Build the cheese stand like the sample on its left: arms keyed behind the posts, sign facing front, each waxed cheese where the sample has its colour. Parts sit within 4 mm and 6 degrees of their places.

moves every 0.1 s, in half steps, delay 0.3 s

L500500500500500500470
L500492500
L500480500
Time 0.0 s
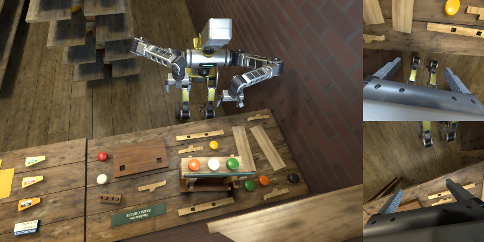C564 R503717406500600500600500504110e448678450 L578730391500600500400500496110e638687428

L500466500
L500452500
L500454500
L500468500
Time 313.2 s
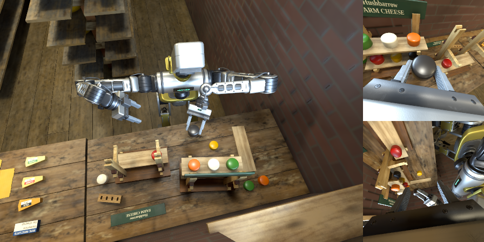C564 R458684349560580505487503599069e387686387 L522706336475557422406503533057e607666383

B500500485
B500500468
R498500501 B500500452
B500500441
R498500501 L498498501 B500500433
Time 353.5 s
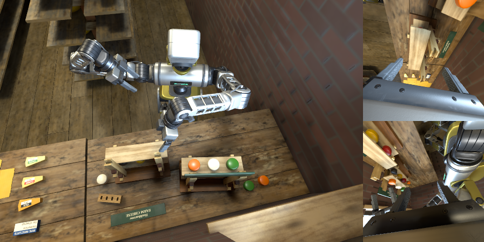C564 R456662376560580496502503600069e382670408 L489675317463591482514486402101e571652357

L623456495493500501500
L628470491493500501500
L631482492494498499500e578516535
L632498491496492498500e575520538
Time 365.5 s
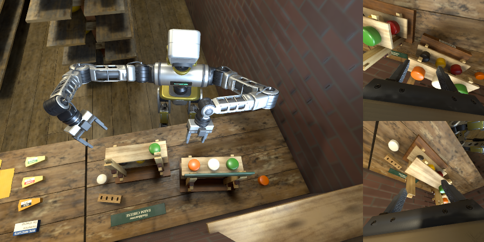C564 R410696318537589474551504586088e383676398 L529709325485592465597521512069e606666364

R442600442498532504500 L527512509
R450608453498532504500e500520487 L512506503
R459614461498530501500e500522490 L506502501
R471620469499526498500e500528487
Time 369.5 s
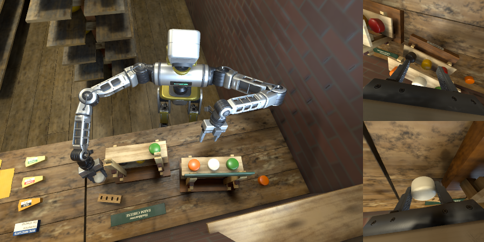C564 R394761289520590461588500547056e388690381 L541714328484593467597522514069e617672372

R511374547503498495500e486464544
R519378551507496492500e490474536
R530382555508494491500e494476525
R540386558510490490500e499474521
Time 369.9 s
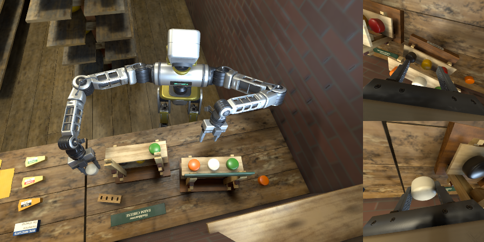C564 R394734297521590462588500547056e384682391 L541714328484593467597522514069e617672372

R558394558507478492500
R577406556503466495500
R595432550499458498500
R609462539497454500500
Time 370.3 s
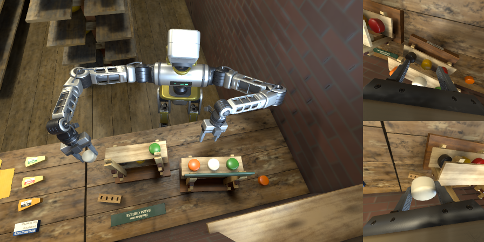C564 R401709309529590468585491552056e383677397 L541714328484593467597522514069e617672372

R620502523493450501500
R622536506490450500500
R613558493488454501500e514496466
R599566484488460501500e518496461
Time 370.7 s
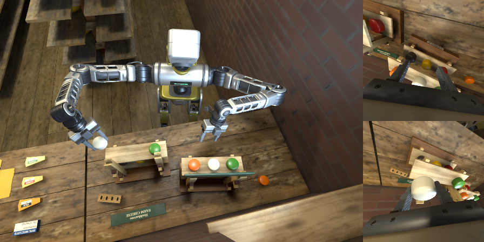C564 R421697318537590477566492575056e384674396 L541714328484593467597522514069e617672372

R573560483490472503500
R550548486491482502500
R537540486493488501500
R531534488496490501500
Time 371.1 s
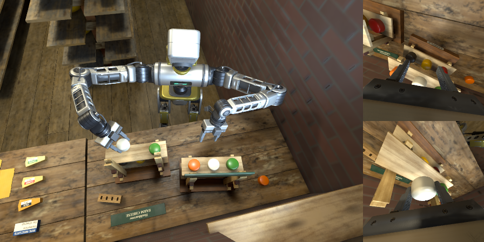C564 R443709317542589482539500592056e387673388 L541714328484593467597522514069e617672371

R519522492
hold
R500500500
hold
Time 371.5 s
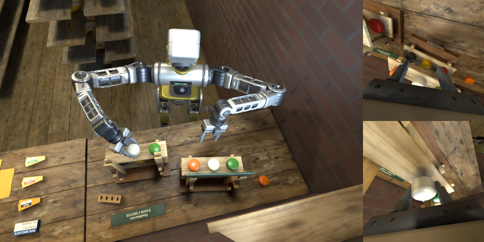C564 R451717314542589482531504595056e389674384 L541714328484593467597522514069e617672371

R500500500500498500500
R500508500
R500516500
R500518500
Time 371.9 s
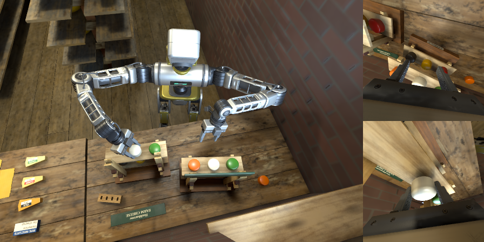C564 R451718314542589483530504595056e389674384 L541714328484593467597522514069e617672372

R500514500
R500508500
hold
hold
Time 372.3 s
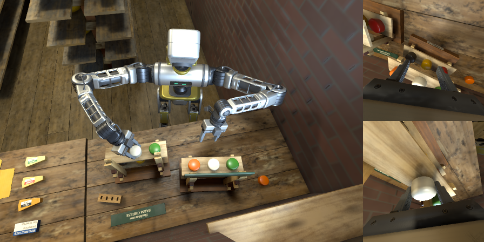C564 R451721314542589483530504595056e389676384 L541714328484593467597522514069e617672372

R499502498500498500513
hold
R500502500500500500500
hold
hold
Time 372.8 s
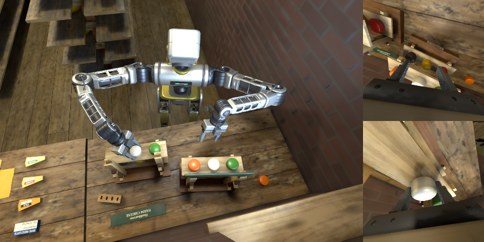C564 R451721314542589483529504596069e389676384 L541714328484593467597522514069e617672372

hold
R494484502 L511490494500500500519
R487468505 L526480487
R476448508 L551466478
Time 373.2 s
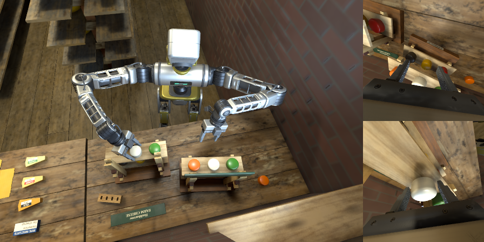C564 R451721314542589483529504595069e389676384 L541714328484593467597522514069e617672372

R473432511497500500500 L574456465
R487408510488496497500 L597452455e528506539
R509392505477492493500 L609454451
R531382501465488491500e502472519 L615460448
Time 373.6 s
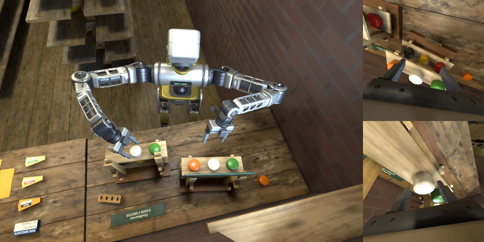C564 R447711316543589482529505595069e388674387 L551708323484593467596522514088e621674376

R546380497458486492500 L618472446
R553378497455486495500 L621490446501488502500
R553378497455488495500 L620510449504474502500
R550380499455490495500 L617538454506462498500
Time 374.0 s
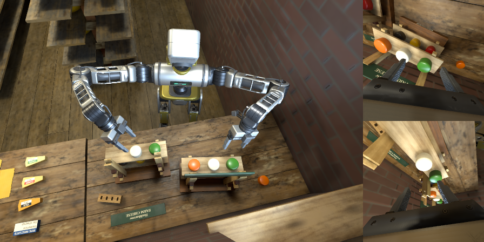C564 R452687316549580466523526594069e388669391 L575699312483593467596522514088e626676382

R544386498456490496500 L609562461505454491500
R534400501463492498500e514470505 L595584466505448483500e503514500
R524418502472496499500 L581596470504446482500e501516494
R514444502482498499500 L567606475501446479500e499518493
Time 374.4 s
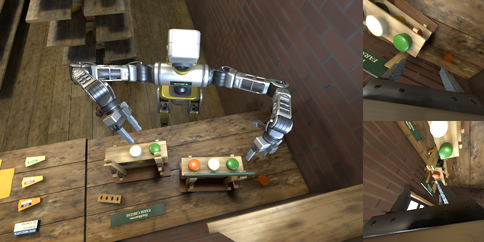C564 R463662316555564446517555582069e391663391 L599706303492594468590520538088e627680383

R506466501489498499500 L560614479498450478500
R500484500 L552616479497458477500
R500496500497500500500 L548618480498468478500
R500500500 L542614480499482483500
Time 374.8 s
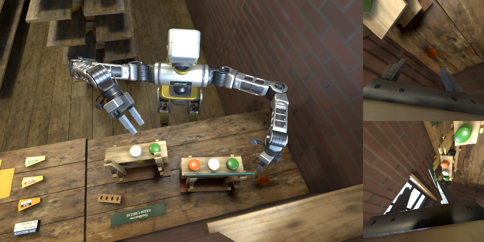C564 R466648316556555438515567573069e393659392 L615728297518594471571508570088e627684381

L540608479499492488500
L532586483499498493500
L522564486
L516550488e490512487
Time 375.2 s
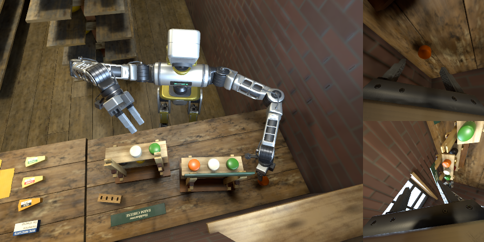C564 R466648316556554438515568572069e393659392 L626755292535590475559500581088e624690375

L514540489e490506487
L509522493e495506494
hold
hold
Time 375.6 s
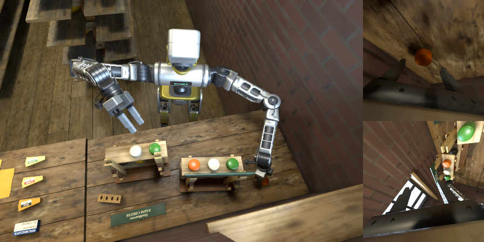C564 R466648316556554438515568572069e393659392 L629764290535590475559500581088e622694372

hold
L505516496
L511534491500498500500
L519550488
L522552486
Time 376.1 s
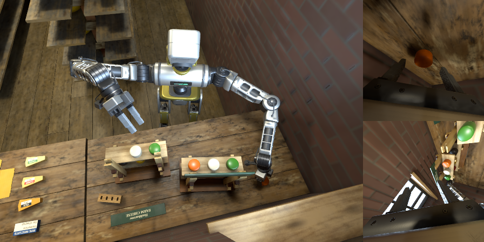C564 R466648316556554438515568572069e393659392 L629765289535590474559500580088e622695371

L517542489
L509526493498500501500
L503512495
L502504499
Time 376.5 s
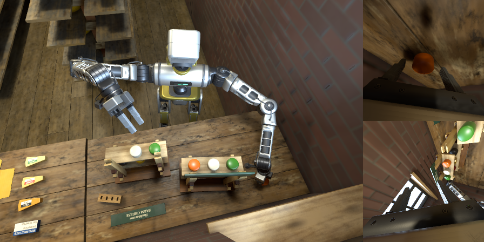C564 R466648316556554438515568572069e393659392 L633775287536590475559499581088e618700368

hold
hold
L500500500500500500463
hold
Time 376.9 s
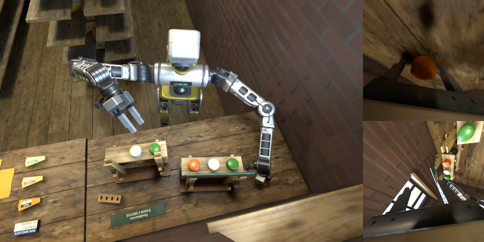C564 R466648316556554438515568572069e393659392 L634778286535590474559500581088e618701367

L500500500
hold
hold
hold
hold
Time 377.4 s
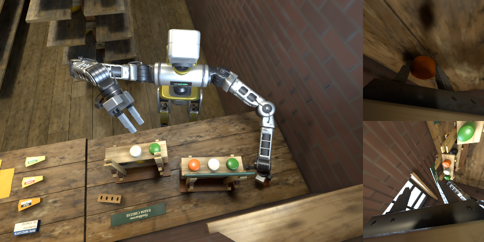C564 R466648316556554438515568572069e393659392 L634778286535590474559500581055e618701367

hold
L500484500
L499466498
L500434490
L498408484
L491388479
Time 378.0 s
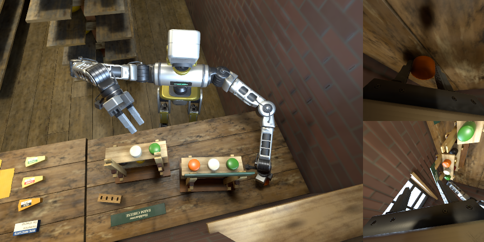C564 R466648316556554438515568572069e393659392 L634774286535590474559500581055e619699368

L482378481e492448493
L471376489
L460378504
L451384518
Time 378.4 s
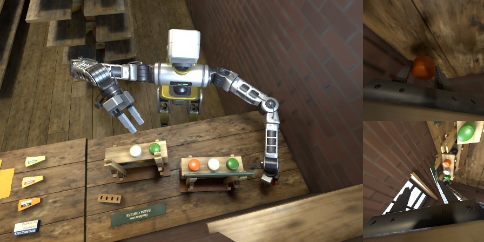C564 R466648316556554438515568572069e393659392 L632752282535590474559501581055e618691367

L442390530
R500500500 L434400542
L427410552
L421418562
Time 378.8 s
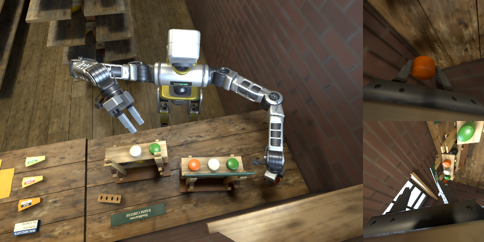C564 R466648316556554438515568572069e393659392 L622727285535590474559501581055e619681370

L418426567
L415436574e501468517
L414444578e498470514
L415452579e494466512
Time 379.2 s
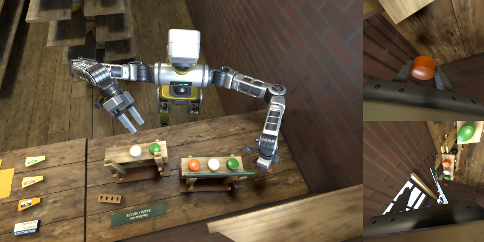C564 R466648316556554438515568572069e393659392 L606709298535590474559501581055e620674375

L418462577e488450517
L431472567e483442521
L443480554e483450521
L463490537e487468513
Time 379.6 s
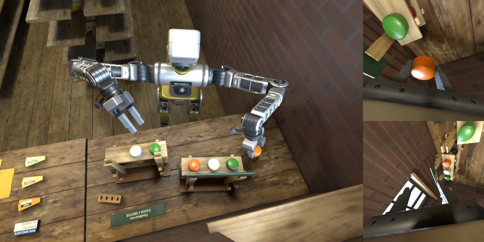C564 R466648316556554438515568572069e393659392 L588698314535590474559501581055e619666378

L477496523
L490498510
hold
hold
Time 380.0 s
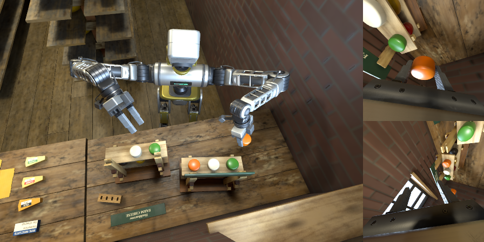C564 R466648316556554438515568572069e393659392 L580695323535590474559500581055e617659381

hold
B497500496
B489500486
B477501471
R498498507 L497496505 B465501456
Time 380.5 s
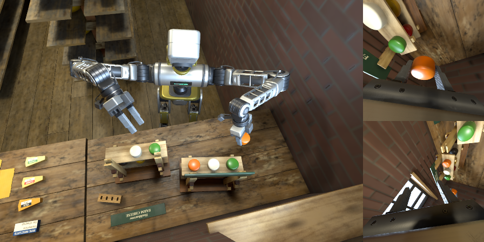C564 R466648316556554438515568572069e393659392 L579695324535590474559500581055e616659381

L497496505 B455502443
R497498505 L497498502 B448503434
B444504429
L500500500500502500500 B443504427
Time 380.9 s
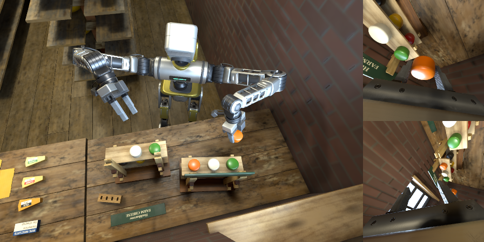C564 R454648335548554431523567570069e390659420 L567695329532590470568500573055e611659382

B445504429
B449503434
B456502443
L502500499 B465502455
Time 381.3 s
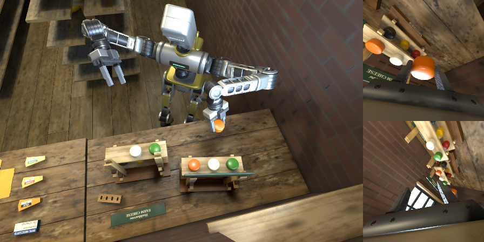C564 R438648373533554423538568563069e393659469 L547695343525590464582500557055e601659384

B476501469
R502502493 B489500484
L500502497 B502500491
L500502497500498500500 B514500484
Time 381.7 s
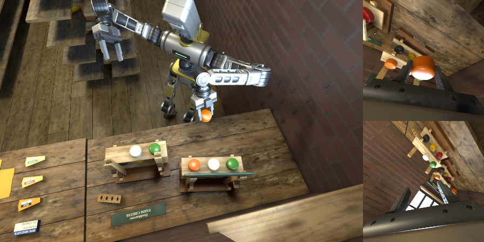C564 R432648400521554419546568557069e401659500 L536695354519590461590500544055e595659388

B525499469
B535498454
L494500499 B544498442
R496502501 L496500498 B550497433
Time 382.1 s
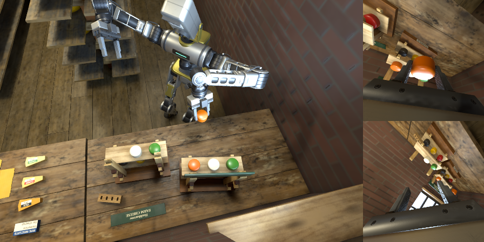C564 R426648400517554418549568555069e400659502 L527695349517590460592501540055e588659380

R497500500 B554497428
L497500500500502500500 B555496427
B553496429
B549497434
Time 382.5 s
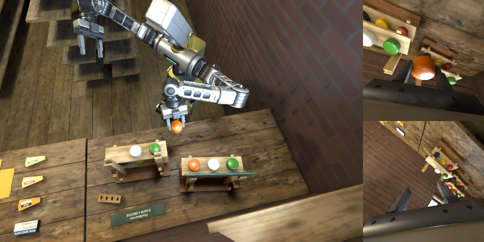C564 R396648403499554416560568543069e395659508 L484695332508590457598500520055e556659352

B542498443
B533498456
L504498502 B523499470
B511500485
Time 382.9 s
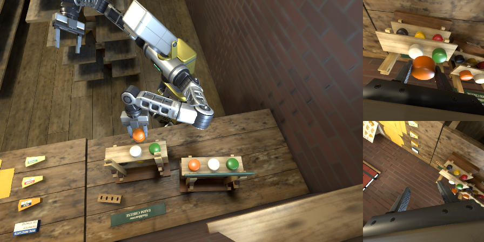C564 R374648410485554417566567532069e390659515 L449696325501590457600500502055e517659330

R506498498 L506498501
R506498498
L503498500
hold
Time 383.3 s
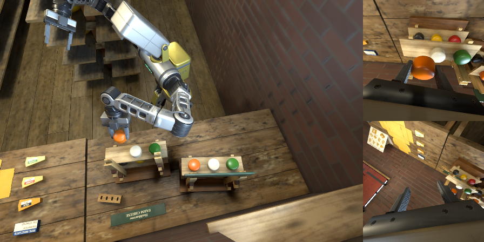C564 R367648413480554418568567529069e389659517 L437696324498590457600500496055e506659326

hold
hold
L497508492500496500500
L488522484499490498500
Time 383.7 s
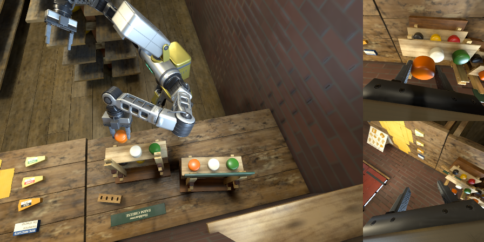C564 R368648413480554418568568529069e389659517 L438695324498590457600500496055e506659326

L466538479499478498500
L447550481497468500500
L446554479494464499500
L457554475493466501500
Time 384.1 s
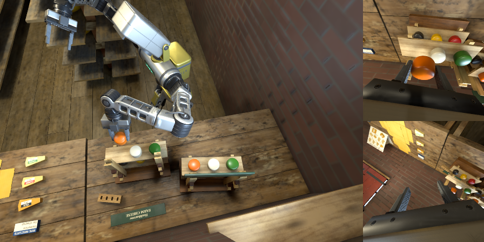C564 R368648413480554418568568529069e389659517 L435700321502590456600500505055e502659325

L481552466494472502500
L500550462497478502500
L509540465498486501500
L509526475498492501500
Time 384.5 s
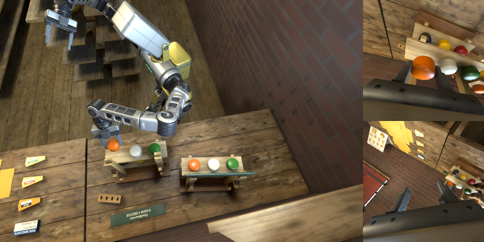C564 R368648413480554418568568529069e389659517 L426711316513588455596500529055e489662326

L504510489
hold
L500500500
hold
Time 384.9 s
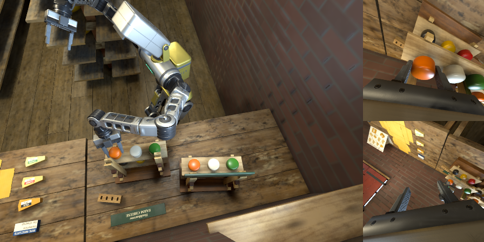C564 R368648413480554418568568529069e389659517 L427718310516588455593502536055e490665324

L500502500
L500508500500500497500
L500516500
L500518500
L500514500
L502508499
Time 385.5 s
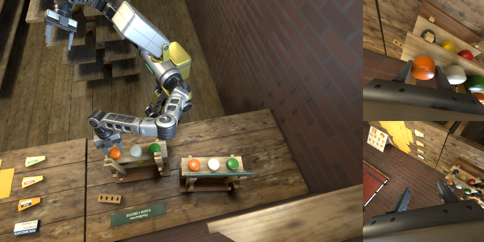C564 R368648413480554418568568529069e389659517 L427719310517588455593501536055e489665324

hold
hold
hold
L500502500502498499514
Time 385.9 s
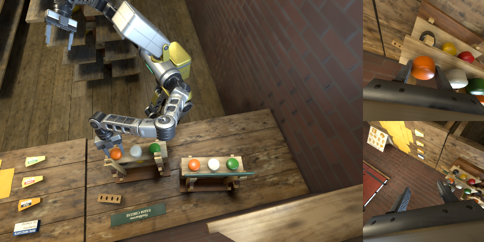C564 R368648413480554418568568529069e389659517 L427721310516588455593501536055e489666324

hold
L500502500500500500500
L500500500
hold
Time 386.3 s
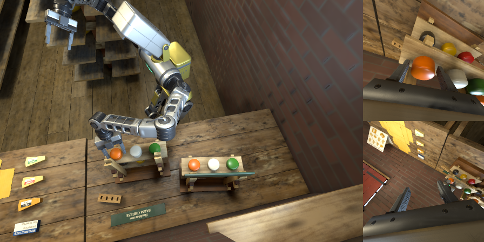C564 R368648413480554418568568529069e389659517 L427722310517588456593500537069e489666324

hold
R493508508500500500515 L498486507e495488507
R484520518500502497500 L494470515e491480512
R467540536502504493500 L489450529
R456560547506506485500 L488436540500502500500
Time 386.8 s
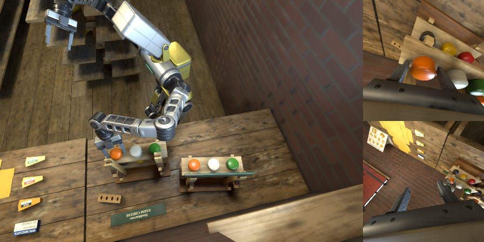C564 R368648413480554418568568529069e389659517 L427721310517588455593501536069e489665324

R446578558511510479500 L492432562501510502500
R441588564514512476500 L498436585504522505500e509460521
R438590566517514474500 L507442606505534503500e519448528
R438590566518516471500 L513448617507542502500e521450530
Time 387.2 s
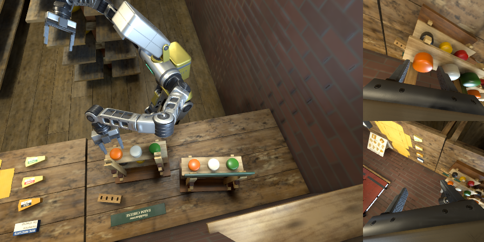C564 R360658421482558421574561528084e388667523 L425710317516588455594501535069e487659328

R436590568519518472500 L514454619506544501500
R438590566521518471500 L515460613503542500500
R438590566522520473500 L515466597502532496500
R438590566523522474500 L515472577501522494500
